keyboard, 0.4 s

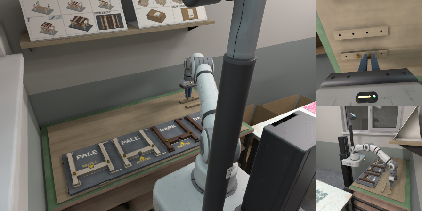R 189 700 1288, 0 100 0, -89 0 -46, 10. Base. Camera 751, -1 51 86, 100 1 0

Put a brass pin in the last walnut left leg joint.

> d7 r28 s65 x10
